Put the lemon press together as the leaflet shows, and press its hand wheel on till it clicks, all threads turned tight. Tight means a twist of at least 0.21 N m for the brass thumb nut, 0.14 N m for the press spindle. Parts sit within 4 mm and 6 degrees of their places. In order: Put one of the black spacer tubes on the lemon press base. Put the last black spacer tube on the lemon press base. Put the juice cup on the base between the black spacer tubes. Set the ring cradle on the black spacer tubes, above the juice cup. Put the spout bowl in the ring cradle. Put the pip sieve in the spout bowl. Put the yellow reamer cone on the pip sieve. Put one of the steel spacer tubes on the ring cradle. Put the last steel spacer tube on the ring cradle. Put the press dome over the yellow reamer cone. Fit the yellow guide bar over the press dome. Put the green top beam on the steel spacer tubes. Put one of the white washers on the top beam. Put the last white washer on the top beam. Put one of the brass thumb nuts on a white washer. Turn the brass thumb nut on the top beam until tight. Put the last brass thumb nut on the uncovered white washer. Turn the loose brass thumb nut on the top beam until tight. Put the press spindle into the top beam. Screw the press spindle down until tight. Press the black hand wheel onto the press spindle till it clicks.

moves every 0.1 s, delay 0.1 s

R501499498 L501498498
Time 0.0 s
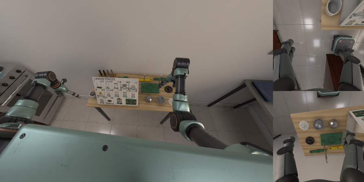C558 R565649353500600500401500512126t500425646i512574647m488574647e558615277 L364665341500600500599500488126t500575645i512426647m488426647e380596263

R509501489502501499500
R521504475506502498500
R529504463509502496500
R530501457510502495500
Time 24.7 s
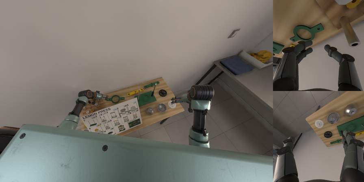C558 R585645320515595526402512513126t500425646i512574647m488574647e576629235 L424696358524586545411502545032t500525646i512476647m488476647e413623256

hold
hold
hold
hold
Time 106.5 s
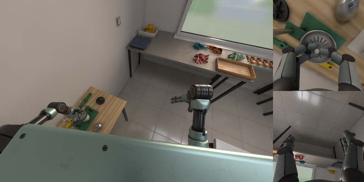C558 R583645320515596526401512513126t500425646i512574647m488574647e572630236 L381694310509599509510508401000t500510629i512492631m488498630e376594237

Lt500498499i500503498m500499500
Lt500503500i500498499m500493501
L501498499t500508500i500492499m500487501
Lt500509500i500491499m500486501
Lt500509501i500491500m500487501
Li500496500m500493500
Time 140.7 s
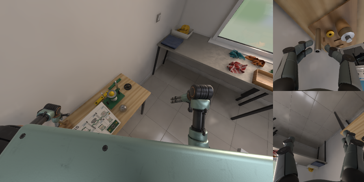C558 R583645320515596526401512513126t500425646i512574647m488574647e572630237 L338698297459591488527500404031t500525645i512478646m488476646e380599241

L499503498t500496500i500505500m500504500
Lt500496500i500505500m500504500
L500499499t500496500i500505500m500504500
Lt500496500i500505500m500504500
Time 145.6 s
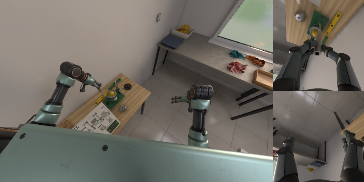C558 R583645320515596526401512513126t500425646i512574647m488574647e572630236 L427639347512596526404505529009t500514645i512490647m488487646e394611263

L499500497498500499500
L500501498
L501502499
L501503498
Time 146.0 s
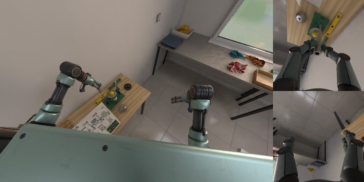C558 R583645320515596526401512513126t500425646i512574647m488574647e572630236 L427640347513596524404506529009t500514645i512490647m488487646e394611263

L500503498
L500504498
L500504499
L501503499i500513494
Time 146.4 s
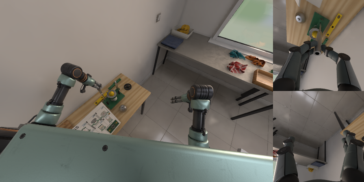C558 R583645320515596526401512513126t500425646i512574647m488574647e572630236 L427642347513596524404506529009t500514645i512490647m488487646e394611262

L501503499
L500503498
L500503498
L500504498
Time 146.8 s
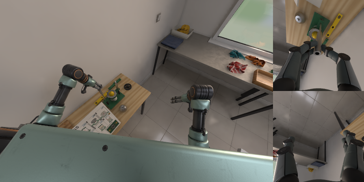C558 R583645320515596526401512513126t500425646i512574647m488574647e572630236 L427644347513596524404506529008t500514645i512490647m488487646e395612261

L501504499
L501503499
L501498499
hold
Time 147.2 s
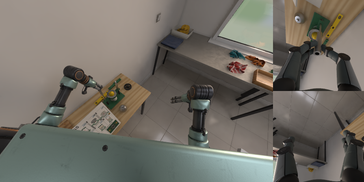C558 R583645320515596526401512513126t500425646i512574647m488574647e572630236 L427646347513596524404506529008t500514645i512490647m488487646e396613261

L500499499
hold
hold
hold
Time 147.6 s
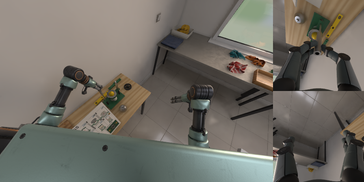C558 R583645320515596526401512513126t500425646i512574647m488574647e572630236 L427646347513596524404506529008t500514645i512490647m488487646e396613260

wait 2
L500499499
L500500498
hold
L501500498
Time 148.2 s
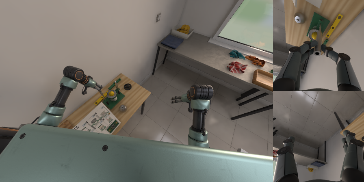C558 R583645320515596526401512513126t500425646i512574647m488574647e572630236 L427646347513596524404506529008t500514645i512490647m488487646e396613260

L502500499
L502500500
L501499501
L500499501
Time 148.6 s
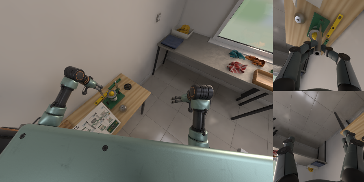C558 R583645320515596526401512513126t500425646i512574647m488574647e572630236 L427647347513596524404506529008t500514645i512490647m488487646e397614260

L499500500
L498500498
L498500497
L499499496
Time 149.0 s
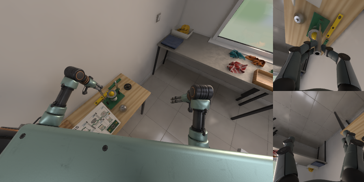C558 R583645320515596526401512513126t500425646i512574647m488574647e572630236 L427648347513596524404506529009t500514645i512490647m488487646e396613260

L501500496
L502500497
L503500498
L502500499
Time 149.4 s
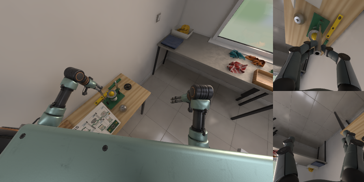C558 R583645320515596526401512513126t500425646i512574647m488574647e572630236 L427648347513596524404506529008t500514645i512490647m488487646e396613260

L500500500
hold
hold
hold
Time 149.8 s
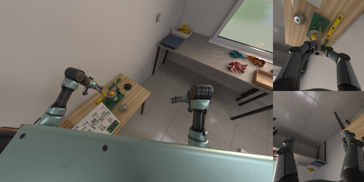C558 R583645320515596526401512513126t500425646i512574647m488574647e572630236 L427649347513596524404506529008t500514645i512490647m488487646e397614260

L500509499
L500525499
L501536499
L501539499
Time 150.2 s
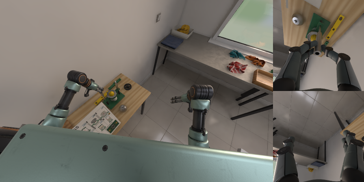C558 R583645320515596526401512513126t500425646i512574647m488574647e572630236 L427656347513596524404506529008t500514645i512490647m488487646e399616258

L501537499
L500534498
L500524499
L500513499
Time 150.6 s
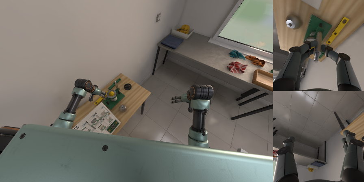C558 R583645320515596526401512513126t500425646i512574647m488574647e572630236 L427673347513596524404506529008t500514645i512490647m488487646e406621255

L500505499
hold
hold
L500499498t500490496i500509497m500507498
L499498496t500497499i500503499m500502499
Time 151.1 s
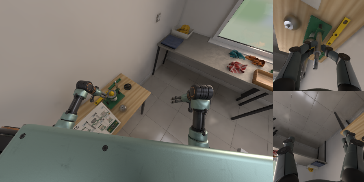C558 R583645320515596526401512513126t500425646i512574647m488574647e572630236 L427675347513596524404506529008t500514645i512490647m488487646e408621255

L493494486t500501500i500499500m500499500
L488489476t500502500i500498500m500498500
L490485477499500501500t500504500i500495500m500500499
L498482485t500506500i500493500m500499499
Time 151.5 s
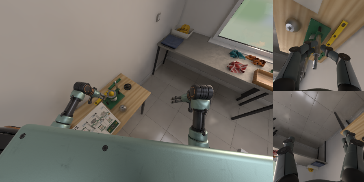C558 R583646320514596526401511513126t500425646i512574647m488574647e571629235 L424673342513596524404506529011t500514645i512490646m488482647e401618249

L509479492498500501500t500508500i500488500m500494500
L518479495496500502500t500507500m500494500
L526485493495500502500t500505501
L531493489495500502500m500497501
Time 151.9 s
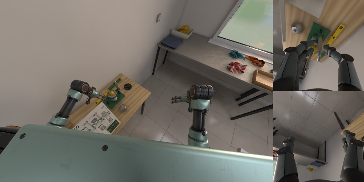C558 R583645320515595526402512513126t500425646i512574647m488574647e572630237 L428665338511597521404505528026t500522645i512479647m488479646e401618250

L532503485495500503500
L531512483496500503500m500499500
L525516486497501502500
L517517490
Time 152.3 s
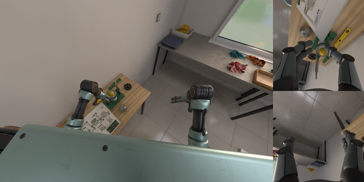C558 R583645320515596526401512513126t500425646i512574647m488574647e572630236 L440666332508599514404503528031t500525646i512476647m488476647e419627248

L508511495499500501500
L502504498
hold
hold
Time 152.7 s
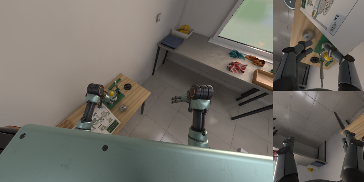C558 R583645320514596526401512513126t500425646i512574647m488574647e572630236 L445671330506599512404502528031t500525646i512476647m488476646e428629246

hold
hold
B500501496
B502505484
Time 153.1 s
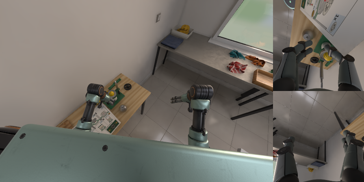C558 R583645320515596526401512513126t500425646i512574647m488574647e572630236 L445671330506599512404503528031t500525646i512476647m488476646e428629246

B504510469
B506514454
B507517443
B509519435
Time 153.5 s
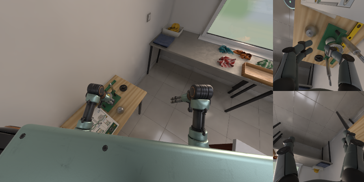C558 R583645320514596526401511513126t500425646i512574647m488574647e572630238 L445671330506599512404502528031t500525646i512476647m488476646e428629244

B509519433
B509519434
B507517441
B506513454
